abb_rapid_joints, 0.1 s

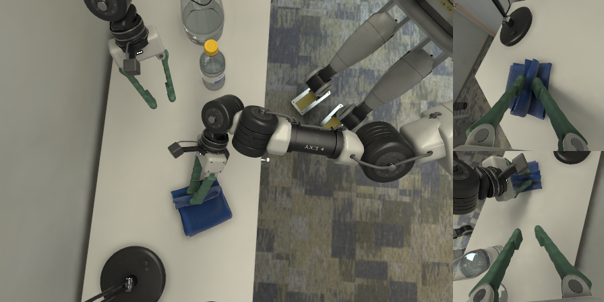R joints 148 42 -114 79 -57 35 67, 710 -277 153, 17 49 -85, 95 -33 0, 30. L joints 102 -19 -60 44 -31 -88 52, 802 -57 43, 68 34 -65, -23 -75 -63, 19. Torso joints 371. Camera 741 -12 859, -9 -10 -99, -76 65 1
T_ROB_R: MoveAbsJ [148.1,42.0,-114.0,79.3,-56.7,35.5,67.3], vmax, fine, tool0;
T_ROB_R: g_MoveTo 30.0;
T_ROB_L: MoveAbsJ [102.0,-18.7,-59.7,43.9,-30.8,-88.3,52.3], vmax, fine, tool0;
T_ROB_L: g_MoveTo 19.0;
Set_torso [371.3];

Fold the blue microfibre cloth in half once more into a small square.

T_ROB_R: MoveAbsJ [148.3,42.0,-113.9,79.3,-56.8,35.5,67.4], vmax, fine, tool0;
T_ROB_L: MoveAbsJ [101.0,-18.2,-59.9,45.8,-25.2,-89.4,47.0], vmax, fine, tool0;
Set_torso [369.7];
